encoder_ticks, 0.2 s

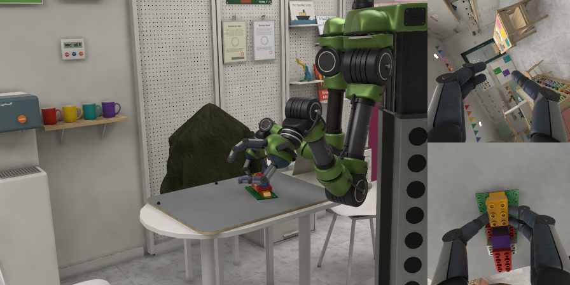R joints 46 -3 112 33 -87 125, 392 -458 805, -2 -1 -100, -97 -25 2, 26, tips 0 -22 144, 12 21 146, -12 21 146. L joints 46 12 135 0 -107 -45, 491 550 1112, 91 28 -29, -39 38 -84, 43, tips 0 30 145, 12 -29 146, -12 -29 146. Torso joints 589. Base. Camera 512 1730 1422, 3 -98 -20, -100 -2 -4
2571,2012,3323,2426,1054,3465,26,0,-22,144,12,21,146,-12,21,146,2569,2183,3583,2050,836,1533,43,0,30,145,12,-29,146,-12,-29,146,589,0,0,2048

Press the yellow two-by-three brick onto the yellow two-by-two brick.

2572,2012,3327,2426,1049,3468,11,0,-11,141,12,11,143,-12,11,143,2570,2184,3584,2051,834,1532,43,0,30,146,12,-30,146,-12,-30,146,589,0,0,2048
